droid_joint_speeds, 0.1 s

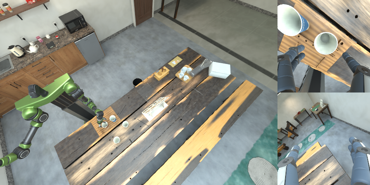R joints 58 71 87 78 -95 107, 578 -657 824, 84 -20 -51, -42 -83 -37, 126, tips 0 -75 146, 12 74 147, -12 74 147. L joints 11 -14 128 38 -97 120, 387 210 202, 0 0 -100, 50 -87 0, 100, tips 0 59 146, 12 -58 147, -12 -58 146. Torso joints 731. Base. Camera 1064 465 1850, -39 24 -89, 62 78 -6

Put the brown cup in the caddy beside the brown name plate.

[0.00, 0.00, 0.00, 0.00, 0.00, 0.00, 0.00, 0.000, 0.000, 0.000, 0.000, 0.000, 0.000, 0.000, 0.000, 0.000, -0.04, -0.01, -0.36, -0.02, 0.32, -0.20, 0.21, 0.000, 0.000, 0.000, 0.000, 0.000, 0.000, 0.000, 0.000, 0.000, 0.000, 0.000, 0.000, 0.00]
